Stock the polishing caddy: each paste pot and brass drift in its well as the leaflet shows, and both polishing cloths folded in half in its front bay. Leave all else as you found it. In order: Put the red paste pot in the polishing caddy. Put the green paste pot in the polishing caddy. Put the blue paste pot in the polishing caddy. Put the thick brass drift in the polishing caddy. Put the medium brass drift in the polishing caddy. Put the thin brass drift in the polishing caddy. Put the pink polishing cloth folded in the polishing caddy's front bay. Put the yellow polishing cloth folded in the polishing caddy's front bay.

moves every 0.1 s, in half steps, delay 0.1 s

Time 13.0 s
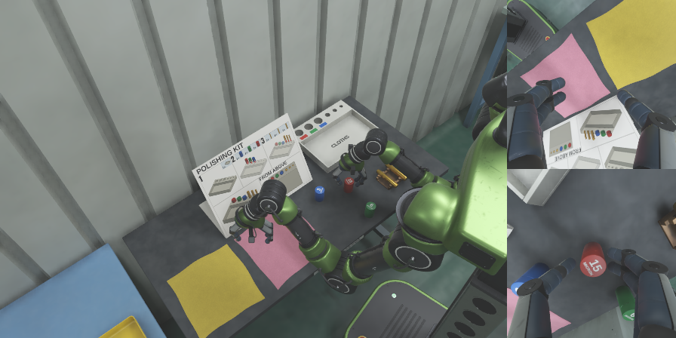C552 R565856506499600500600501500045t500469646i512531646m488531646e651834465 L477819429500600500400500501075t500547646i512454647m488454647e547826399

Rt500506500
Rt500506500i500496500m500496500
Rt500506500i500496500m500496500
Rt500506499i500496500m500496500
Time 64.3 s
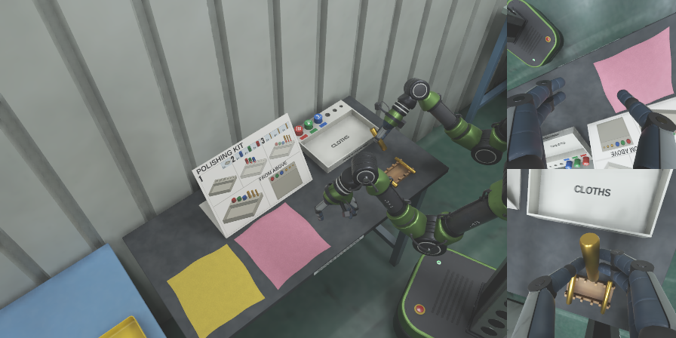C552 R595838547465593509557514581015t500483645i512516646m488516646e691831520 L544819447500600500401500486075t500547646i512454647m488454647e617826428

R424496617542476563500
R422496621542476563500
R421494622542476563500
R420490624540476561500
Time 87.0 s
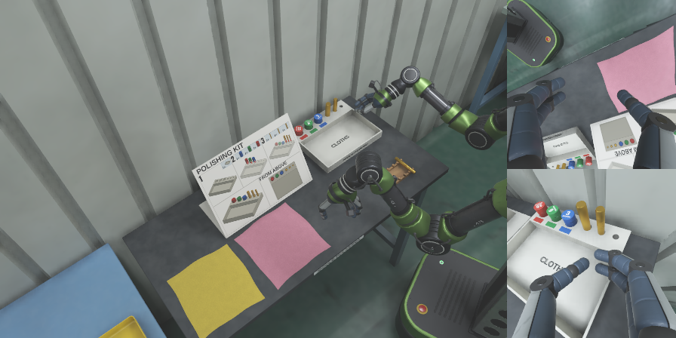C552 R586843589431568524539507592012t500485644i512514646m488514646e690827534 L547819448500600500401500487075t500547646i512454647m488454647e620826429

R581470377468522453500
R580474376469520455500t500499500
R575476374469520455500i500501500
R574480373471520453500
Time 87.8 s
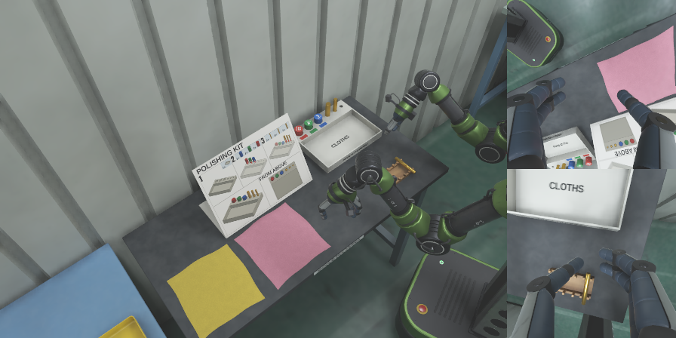C552 R610836551476597507563510577022t500480646i512519647m488519647e696831522 L547819448500600500401500487075t500547646i512454647m488454647e620826429

R561518389461526443500
R550542411461526443500
R534560435462524448500
R521572462473518462500
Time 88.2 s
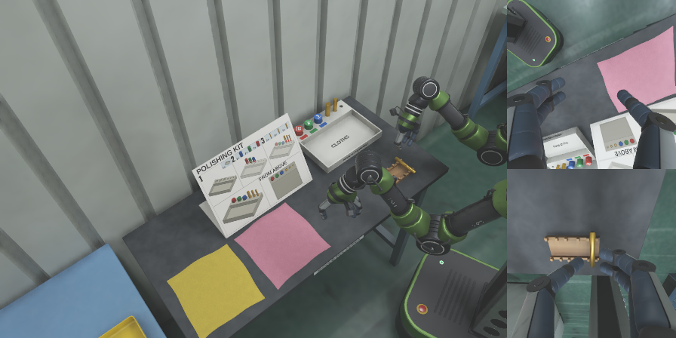C552 R620840534505599489576504565022t500480646i512519647m488519647e695832519 L547819448500600500401500487075t500547646i512454647m488454647e620826429

R511570480483510477500
R507550490
R504528496
hold
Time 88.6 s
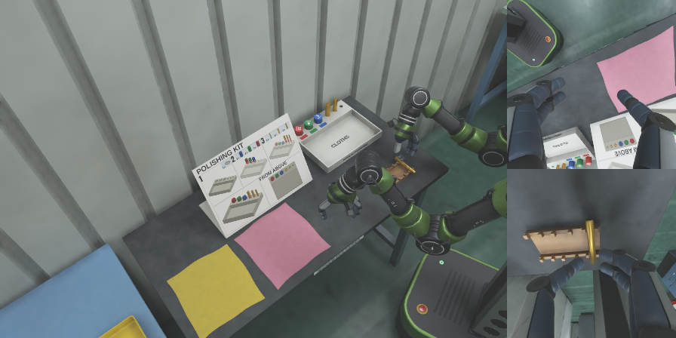C552 R622849530517596479580500561022t500480646i512519647m488519647e697832518 L547819448500600500401500487075t500547646i512454647m488454647e620826429

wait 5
R503500500
hold
hold
R504516501
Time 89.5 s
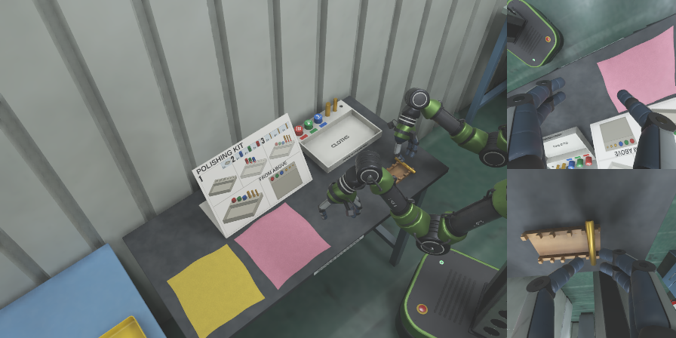C552 R622851530517596478580500561022t500480646i512519647m488519647e697832517 L547819448500600500401500487075t500547646i512454647m488454647e620826429

R506532500
R506544500
R504548499
R503546500
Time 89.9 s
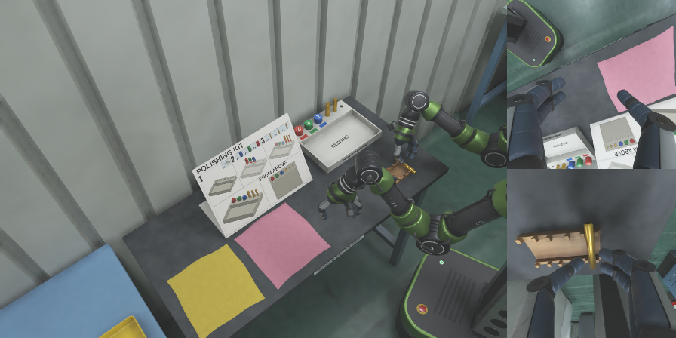C552 R622854530517596478580500561022t500480646i512519647m488519647e699832517 L547819448500600500401500487075t500547646i512454647m488454647e620826429

R503542500
R503530500
hold
hold
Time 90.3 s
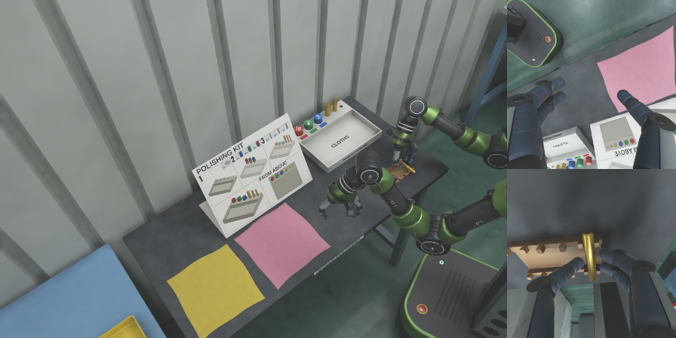C552 R623861530517596478580500561022t500480646i512519647m488519647e701833516 L547819448500600500401500487075t500547646i512454647m488454647e620826429

hold
hold
Rt500505500i500495500m500495500
Rt500506500i500494500
Rt500506500i500494500m500495500
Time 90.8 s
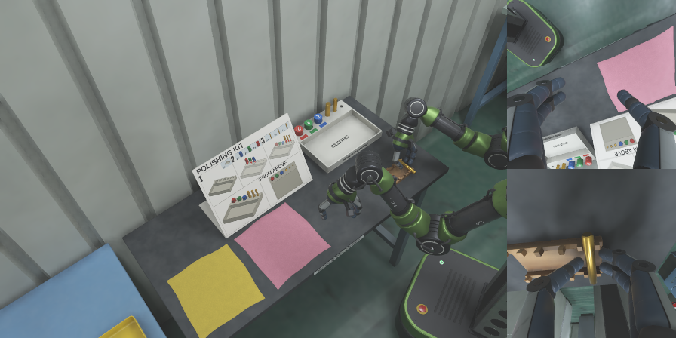C552 R623862530517596478580500561020t500481646i512518647m488518647e701833515 L547819448500600500401500487075t500547646i512454647m488454647e620826429

Rt500506500i500494500m500494500
Rt500500499i500494500m500494500
Rt500503499i500498499m500499499
Rt500509496i500495497m500495497
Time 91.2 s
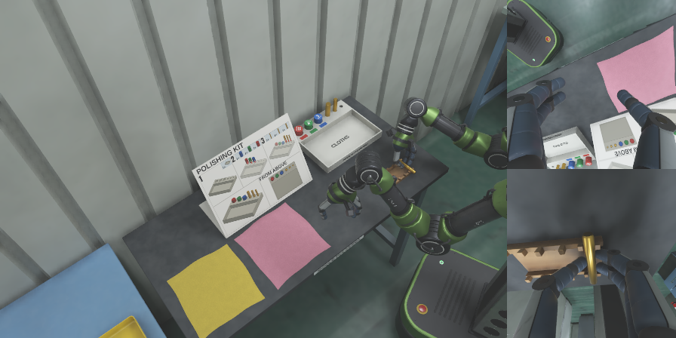C552 R623862530517596478580500561010t500485646i512512648m488513647e701833515 L547819448500600500401500487075t500547646i512454647m488454647e620826429

Rt500515494i500491496m500491496
Rt500518492i500487495m500488495
hold
Rt500516493i500487494m500487495
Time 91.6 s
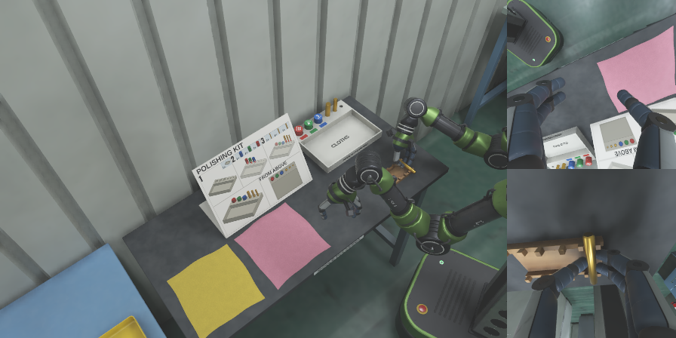C552 R623862530517596478580500561008t500487645i512512647m488513647e701833515 L547819448500600500401500487075t500547646i512454647m488454647e620826429

hold
hold
R501474499
R500448500500500503500
R494414511507496513500
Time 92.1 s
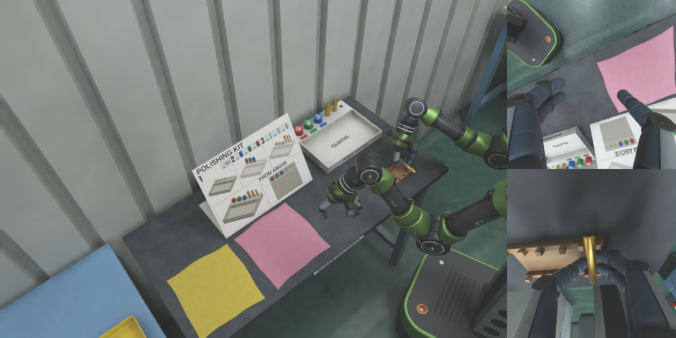C552 R623862530517596478580500561008t500487645i512512647m488512647e701833516 L547819448500600500401500487075t500547646i512454647m488454647e620826429

R486392525517490526500
R471388551525484540500
R459398575531480548500
R444414597534480551500
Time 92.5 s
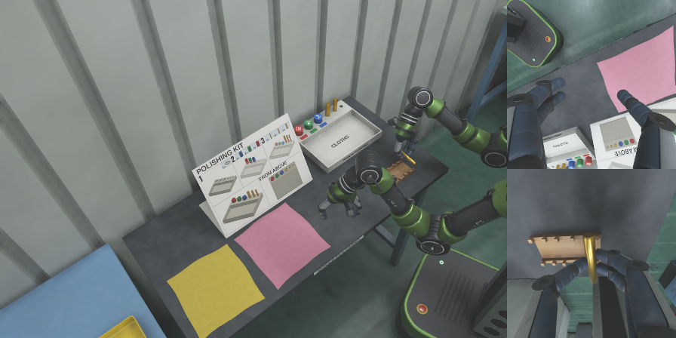C552 R620848534507599485577504564008t500487645i512512647m488512647e698832517 L547819448500600500401500487075t500547646i512454647m488454647e620826429

R436430609534480551500
R432442616534480551500
R429450618532480550500
R429456621532480550500
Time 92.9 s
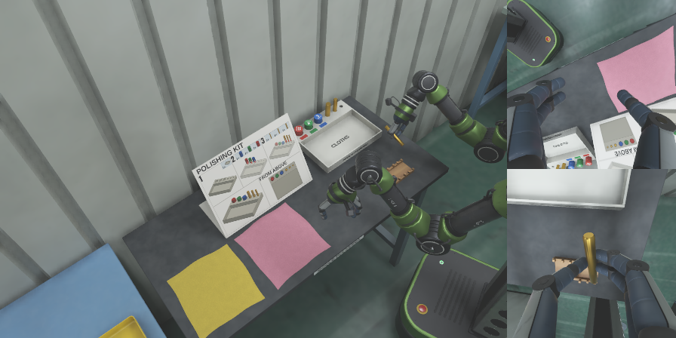C552 R610836550481598502567512573008t500487645i512512647m488512647e693831522 L547819448500600500401500487075t500547646i512454647m488454647e620826429

R429460621534482548500
R429466624534482548500
R427470626532482550500
R427476626532480550500
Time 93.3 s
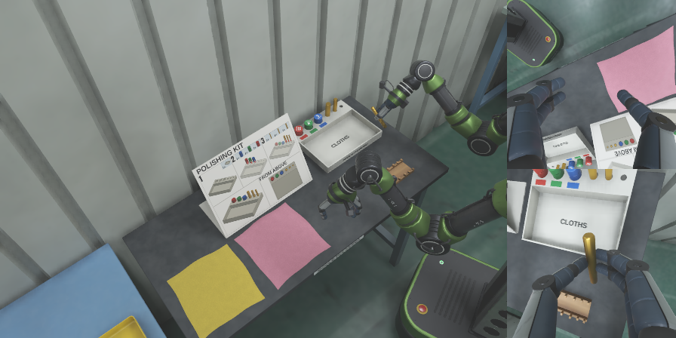C552 R598829569456588515556514582008t500487645i512512647m488512647e690828529 L547819448500600500401500487075t500547646i512454647m488454647e620826429

R426480627534480551500
R426486627535480552500
R426496627537480554500
R427512623537480557500
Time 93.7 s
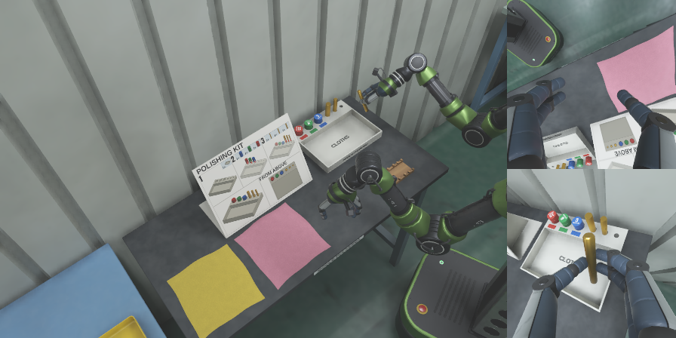C552 R586826589432570522542512590008t500487645i512512647m488512647e687825537 L547819448500600500401500487075t500547646i512454647m488454647e620826429

R433532614538478558500
R449560590534480554500
R467582563530484544500
R484588535518490530500t500515494m500487494
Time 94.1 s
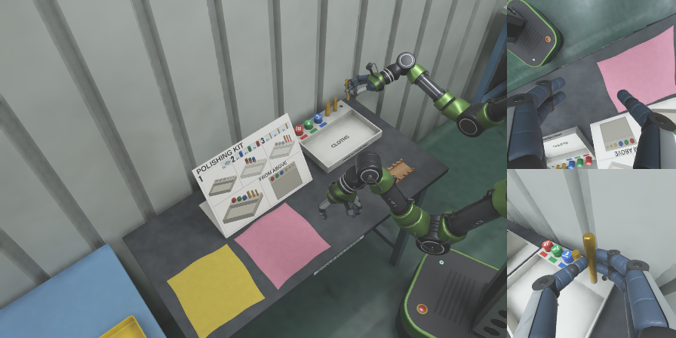C552 R574829607413543524528505596008t500487645i512512647m488512647e683820546 L547819448500600500401500487075t500547646i512454647m488454647e620826429

R494580514511496517500
R499556501
hold
hold
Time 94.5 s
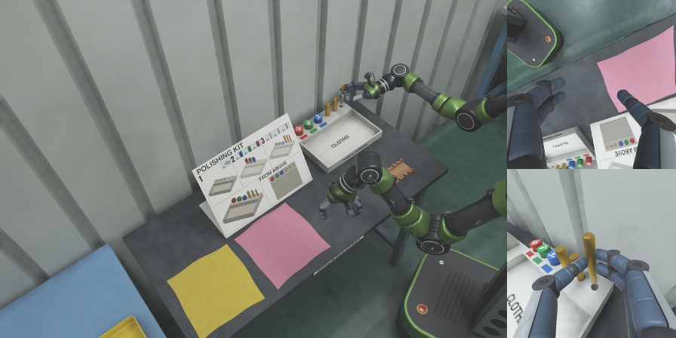C552 R572841611407529523524501597008t500487645i512512647m488512646e682818549 L547819448500600500401500487075t500547646i512454647m488454647e620826429

hold
hold
hold
hold
hold
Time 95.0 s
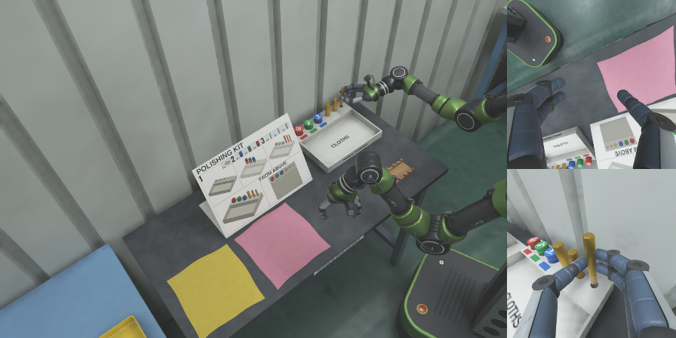C552 R571843611407529523524500597008t500487645i512512647m488512646e682818549 L547819448500600500401500487075t500547646i512454647m488454647e620826429

R503496497
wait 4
R501498499501500499500
R503500497503500497500
R503504497
R503508497
R501510499
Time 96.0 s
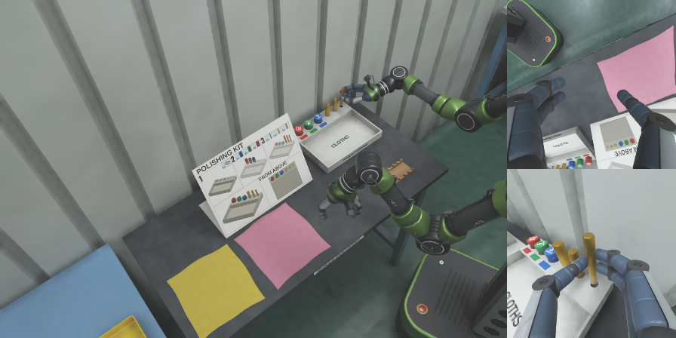C552 R572843611407529523524499597008t500487645i512512647m488512646e683819549 L547819448500600500401500487075t500547646i512454647m488454647e620826429

R501512499
R501512499
R503514497
R501514499
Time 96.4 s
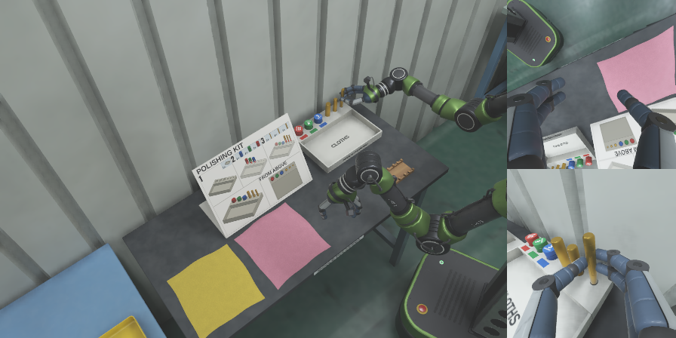C552 R572845611407530523524499597008t500487645i512512647m488512646e682818549 L547819448500600500401500487075t500547646i512454647m488454647e620826429

R501514499
R501514499
R503514497
R503512497
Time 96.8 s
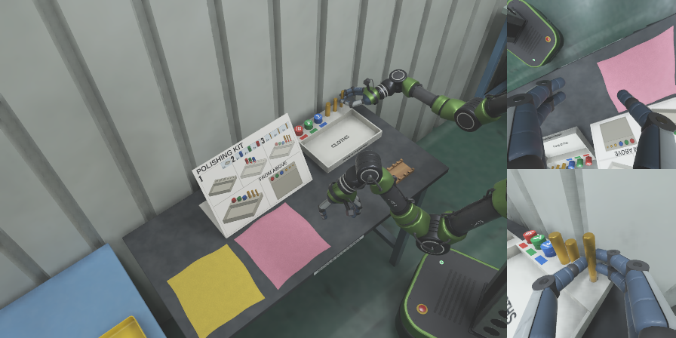C552 R572848611407530523524499597008t500487645i512512646m488512646e682818549 L547819448500600500401500487075t500547646i512454647m488454647e620826429

R503514497
R501514499
R501514499
R501512499
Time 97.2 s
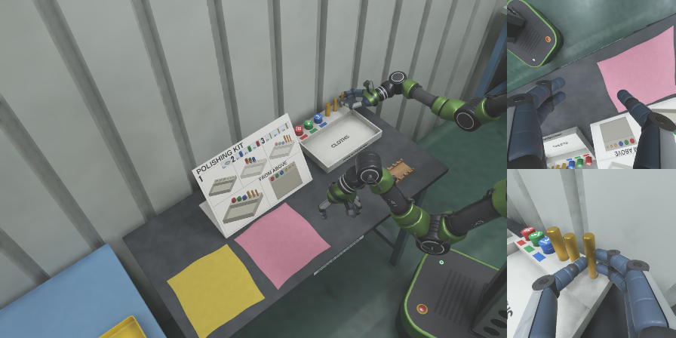C552 R572850611407530523524499597007t500487645i512512646m488512646e682818549 L547819448500600500401500487075t500547646i512454647m488454647e620826429

R503514497
R501512499
hold
hold
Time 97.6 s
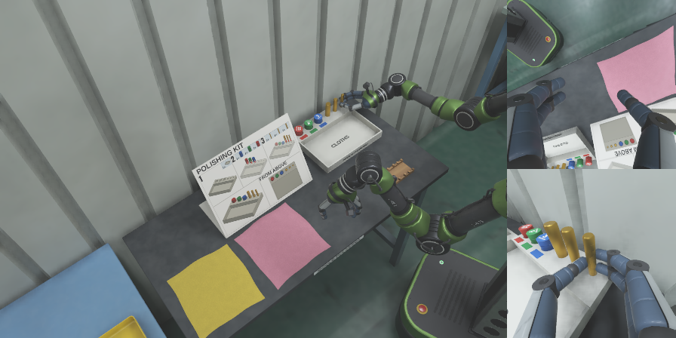C552 R572853611407530523524499597007t500487645i512512646m488512646e682818550 L547819448500600500401500487075t500547646i512454647m488454647e620826429

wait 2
Rt500510496i500491496m500491496
Rt500502499i500498499m500498499
Rt500499500i500501500m500501500
Rt500498500i500502500m500502500
Rt500497500i500503500m500503500
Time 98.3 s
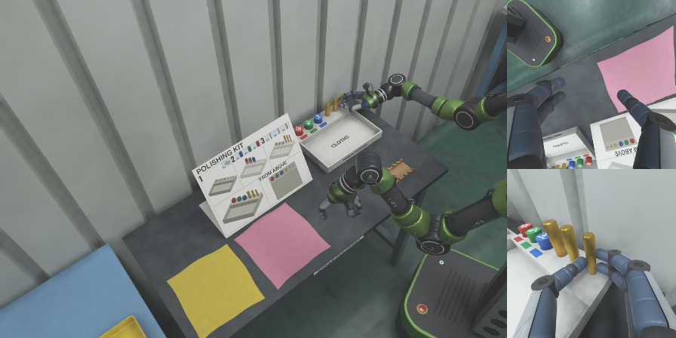C552 R572853611407530523524499597011t500485645i512513647m488514646e681817550 L547819448500600500401500487075t500547646i512454647m488454647e620826429

Rt500495500i500506500m500505500
Rt500495500
hold
hold
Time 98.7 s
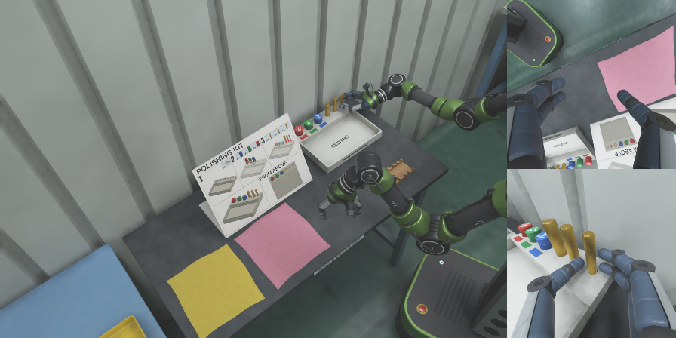C552 R572854611407530523524499597022t500480645i512519647m488519646e681817550 L547819448500600500401500487075t500547646i512454647m488454647e620826429

Rm500501500
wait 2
R521488493503498500500t500494500i500506500m500506500 L507502501
R541478487507494499500t500486500i500514500m500514500 L514506506500502500500
R557470483523484497500t500479500i500521500m500521500 L518508510500504500500
R562466480538472496500t500480500i500521500m500521500 L521510510
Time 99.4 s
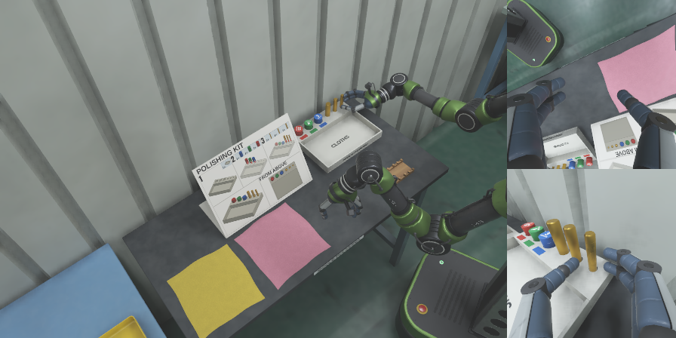C552 R574852610407530523523498597034t500473646i512525647m488525647e683819549 L547820448500600500401500487075t500547646i512454647m488454647e621826429

R558466476551462497500 L523510511500504500500
R554468472558458499500 L523512511500504500500
R548474469558456502500 L524512516500506500500
R545476466559454503500t500499500 L528514517500508500500
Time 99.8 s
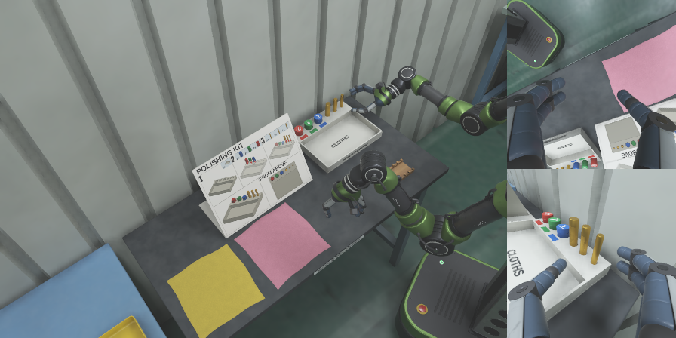C552 R583847606404526512504471596074t500454646i512545647m488545647e688822547 L551821450500600500401500489075t500547646i512454647m488454647e624827429

R541478465559452506500 L531516517500510500500
R538478462558452507500 L535518519500512500500
R536482459558452510500 L534518520500512500500
R533484456555452510500 L534520520500512500500
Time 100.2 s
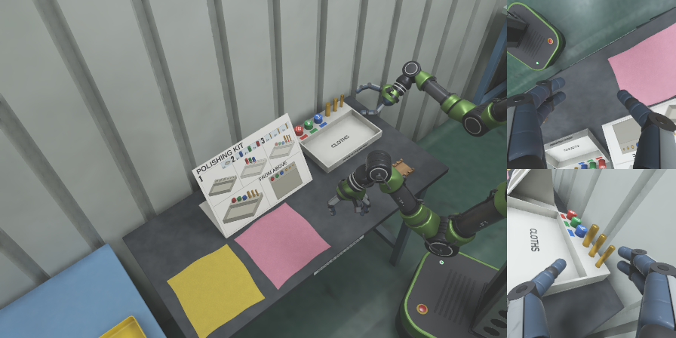C552 R589844602403522498486446583075t500453646i512546647m488546647e690822546 L555824453500600499400500494075t500547646i512454647m488454647e628829428

R528484455555450513500 L534518520500512500500
R527486453555448513500 L537518520501514499500
R526488452554448514500 L537518520503514500500
R526488452552446513500 L537518520503516500500
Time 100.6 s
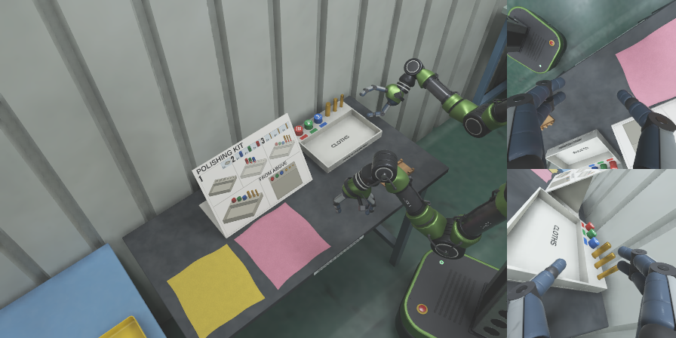C552 R594842595404520479471423557075t500453646i512546647m488546647e691823545 L560827456500600499400500500075t500547646i512454647m488454647e633830427

R526490449551446514500 L537520520500516500500
R523490449551446514500 L535518519500518500500
R523492446551446514500 L535520521500518500500
R523494446548444514500 L534518520500518500500
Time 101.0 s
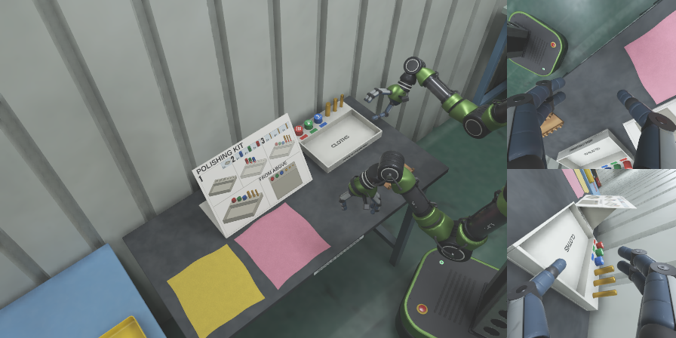C552 R598840586413522456466408520075t500453646i512546647m488546647e690823544 L566830460500600500401500510075t500547646i512454647m488454647e638832426

R523496446548444514500 L535520521500518500500
R521496445547442513500 L537518520500518500500
R523496444547442513500 L537520520501518499500
R521498442547442513500 L537518520501518499500
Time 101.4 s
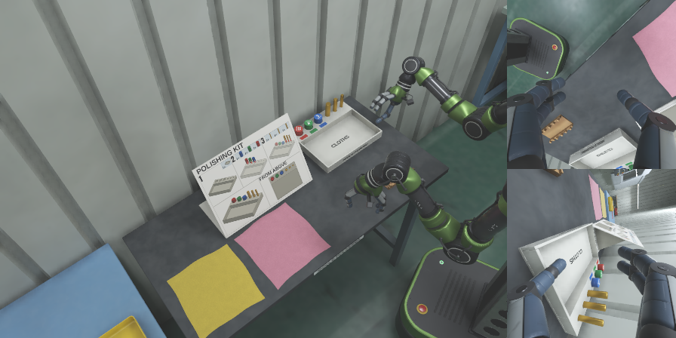C552 R601840578425529440471405490075t500453646i512546647m488546647e689824543 L571833463500600499402500519075t500547646i512454647m488454647e643833424

R521500439547440513500 L535520519501518499500
R520500441545440512500 L535518519500518500500
R521502439545440512500 L534518520501518501500
R521502439544440510500 L535518521501518501500
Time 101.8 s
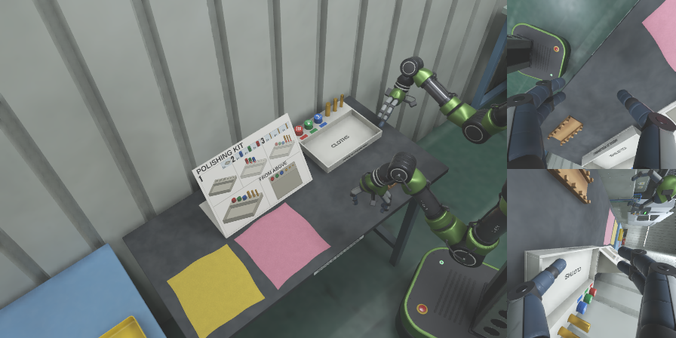C552 R605840569444541428486410460075t500453646i512546647m488546647e688825539 L576836467500600500404500528075t500547646i512454647m488454647e647834422

R521504439545440509500 L535518521500518500500
R521504436545440509500 L537518520500516500500
R521506436545440509500 L537520520501516499500
R523508435545440509500 L537520520501516499500
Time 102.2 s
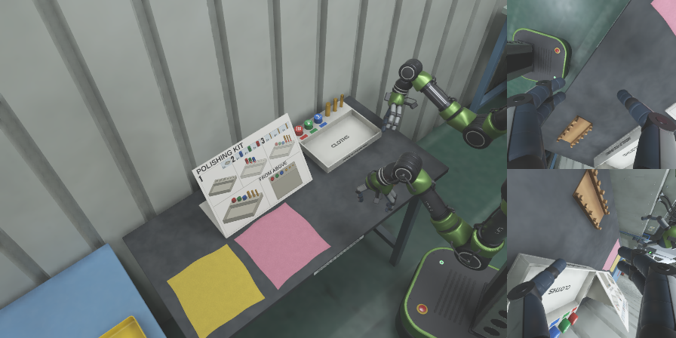C552 R609841559468559426510424436075t500453646i512546647m488546647e688826535 L582839470500600499407500538075t500547646i512454647m488454647e651834419

R523510435547440507500 L537520520501514499500
R523510435547440507500 L534518520500512500500
R526510435548442506500 L534518520500512500500
R527510434548442506500 L534518520500512500500
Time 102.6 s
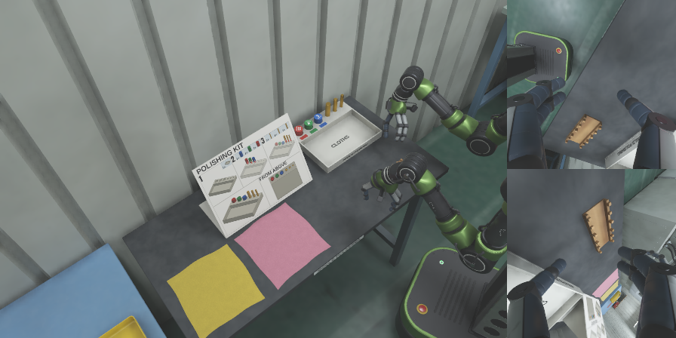C552 R612844549488576436535443426075t500453646i512546647m488546647e689828528 L587842474500600500411500545075t500547646i512454647m488454647e655834417

R529512432548444506500 L534518520500512500500
R529512432549444507500 L534518520500510500500
R530512431552446507500 L530516516501508501500
R531512429554448509500 L525512514
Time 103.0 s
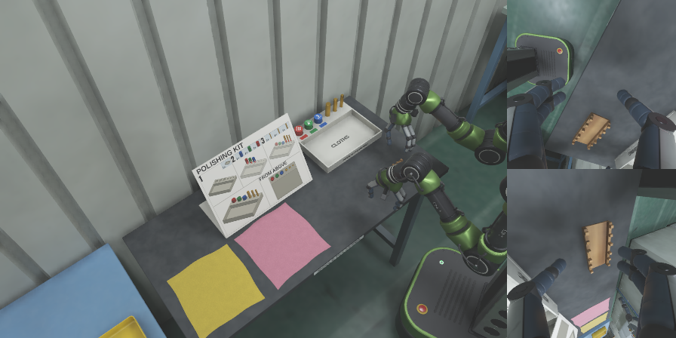C552 R617846539502590456559464428075t500453646i512546647m488546647e693831519 L592845477500600499413500550075t500547646i512454647m488454647e657834414

R534510427554452512500 L523510511501504499500
R536508428552454513500 L520508511501504499500
R534506438548462514500 L520510511
R530502448540470514500 L518508510500504500500
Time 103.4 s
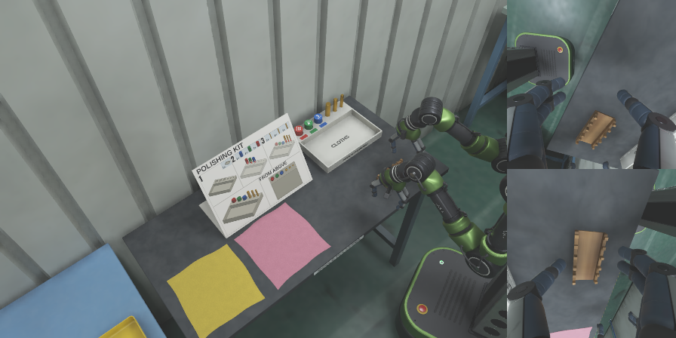C552 R622848529504599485578487439075t500453646i512546647m488546647e704834511 L595847479500600500415500552075t500547646i512454647m488454647e659834413

R521500468527480510500 L516506507
R513500482
hold
R503500497
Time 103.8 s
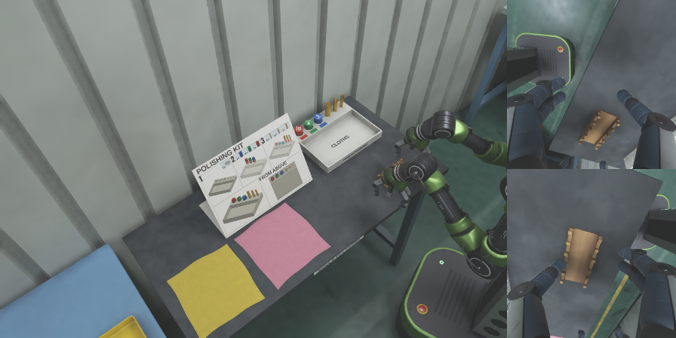C552 R625848524500600500584500446075t500453646i512546647m488546647e714834508 L597848480500600500415500553075t500547646i512454647m488454647e659834412

hold
hold
L501498499
R501488499e497490500 L501488499e500490500
R501472499e497474500 L501472499e500474500
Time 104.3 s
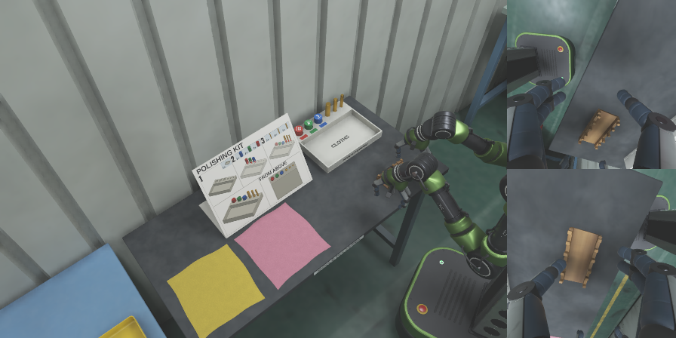C552 R625848524500600500585500447075t500453646i512546647m488546647e715834508 L597848480500600500415500553075t500547646i512454647m488454647e659834412

R501452499e497458500 L501452499e499458501
R501438499e494448500 L501438499e497448503
R501432499e493444501 L501432499e496444504
R501434499e494442500 L501434499e497442503
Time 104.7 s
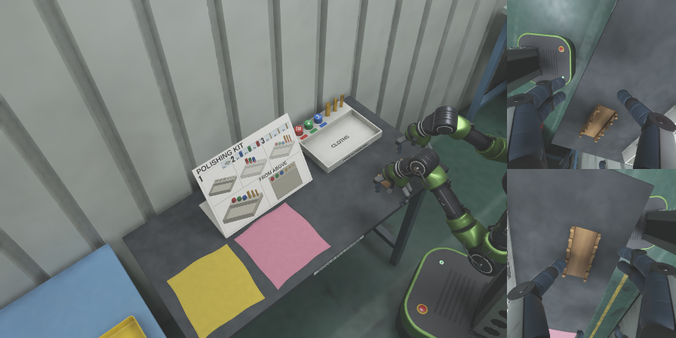C552 R625841524500600500585500447075t500453646i512546647m488546647e715829508 L597841480500600500415500553075t500547646i512454647m488454647e659829412

R501442499e500442500 L503444500e501442499
R501458499e506446500 L503460500e506446494
hold
R503490500 L501490499
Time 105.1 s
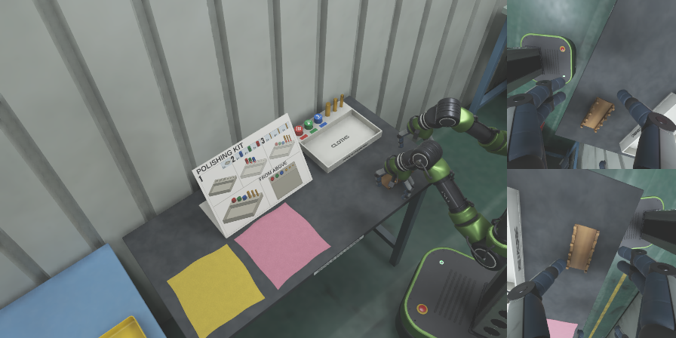C552 R625833524500600500585500447075t500453646i512546647m488546647e714821508 L597833480500600500415500553075t500547646i512454647m488454647e659821412

hold
hold
hold
hold
B501503499
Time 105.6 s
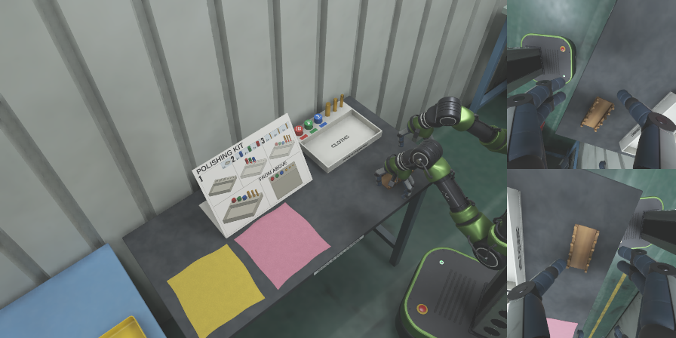C552 R625832524500600500585500447075t500453646i512546647m488546647e715818508 L597832480500600500415500553075t500547646i512454647m488454647e659818412

B503510497
B505517494
B508524492
B510531490
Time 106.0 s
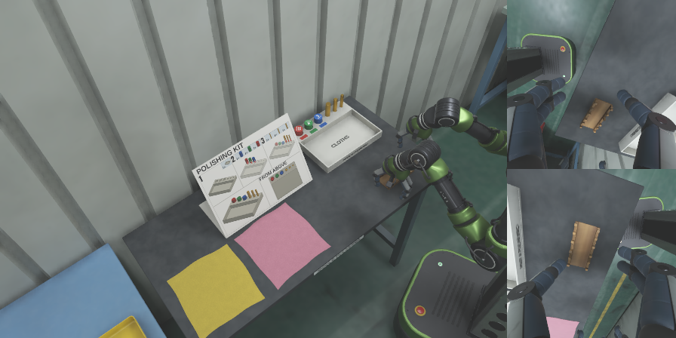C552 R623832522500600500584500446075t500453646i512546647m488546647e713818506 L595832479500600500416500554075t500547646i512454647m488454647e656818410

B512538488
B514544486
B516549484
B518554482
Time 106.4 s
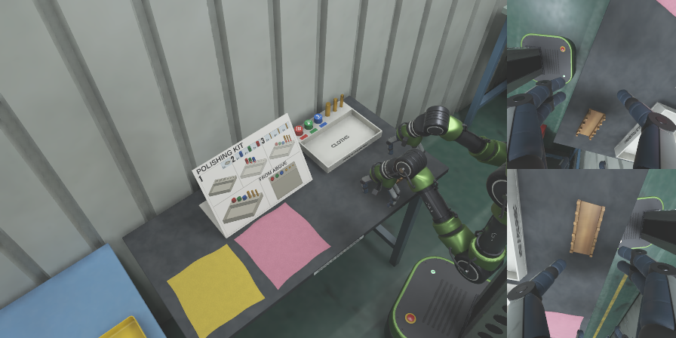C552 R612832514500600500582500443075t500453646i512546647m488546647e702818495 L582832471500600500418500557075t500547646i512454647m488454647e643818401

B519558480
B521562479
B522566478
B522568478
